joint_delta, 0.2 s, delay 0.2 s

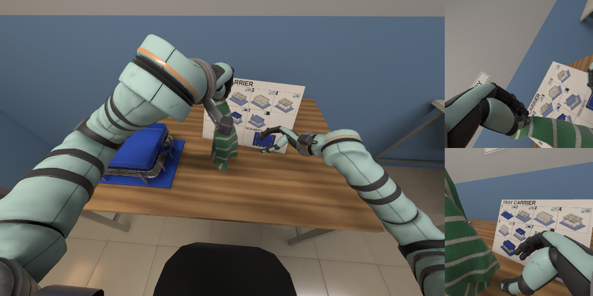R joints 29 46 -18 128 72 -71 91, 462 -102 213, 0 77 -64, 100 0 0, 45, tips 12 11 105, 18 68 105, 3 69 105. L joints 77 32 -34 131 82 -138 99, 459 29 383, 50 0 -87, -79 42 -45, 0, tips 14 -35 103, 19 -45 105, 5 -35 104. Torso joints 243. Base. Head 4 44. Camera 140 5 582, 62 5 -78, 7 -100 -1

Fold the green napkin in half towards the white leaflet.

R500500500500500500500499t500501500i500500500m500500500 L500500500500500500500501t501486494i498509496m499504498 B500500500 E499500
